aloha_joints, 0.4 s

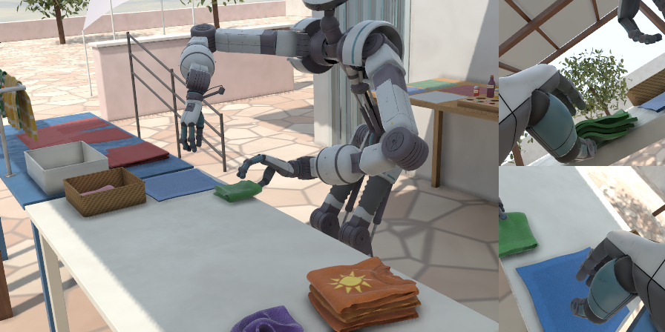R joints 125 51 -111 115 69 -47 39, 688 -121 148, -6 -4 -100, 82 57 -8, 32, tips 21 32 153, 30 84 155, 6 84 154. L joints 66 51 -94 123 -63 -83 107, 611 125 47, 88 -1 -48, -48 1 -88, 56, tips 21 -20 153, 30 -96 155, 6 -96 155. Torso joints 453. Base. Camera 1637 1887 747, -48 -82 -30, -85 52 -5
[1.143, 0.888, -1.644, 2.151, -1.097, -1.447, 1.864, 0.47, 0.021, -0.020, 0.153, 0.030, -0.096, 0.155, 0.006, -0.096, 0.155, 2.181, 0.882, -1.940, 2.005, 1.203, -0.825, 0.677, 0.27, 0.021, 0.032, 0.153, 0.030, 0.084, 0.155, 0.006, 0.084, 0.154, 0.453, 0.000, 0.000, 0.000]

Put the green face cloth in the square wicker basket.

[1.137, 0.887, -1.645, 2.145, -1.104, -1.448, 1.869, 0.36, 0.022, -0.027, 0.153, 0.030, -0.089, 0.155, 0.006, -0.089, 0.155, 2.181, 0.882, -1.940, 2.004, 1.202, -0.826, 0.678, 0.27, 0.021, 0.032, 0.153, 0.030, 0.084, 0.155, 0.006, 0.084, 0.154, 0.453, 0.000, 0.000, 0.000]
